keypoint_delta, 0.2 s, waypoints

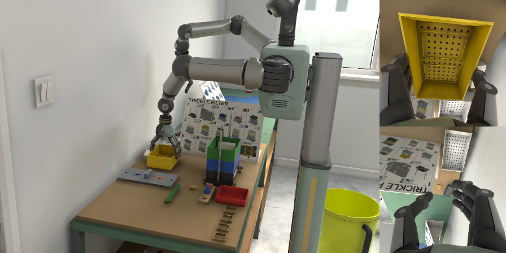R -31 415 2015, 1 100 0, -100 1 7, 40, tips 0 -29 145, 23 28 147, 0 28 147, -23 28 147. L -93 663 1728, 0 100 0, -97 0 25, 114, tips 0 65 146, 23 -66 148, 0 -66 148, -23 -66 148. Base. Camera 739, 1 29 96, 100 -4 0

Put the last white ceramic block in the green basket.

R486524478495500500504500499t500500500i500500500m500500500r500500500 L494473478514500495486500503t500456499i500524503m500524503r500525503 B500500500
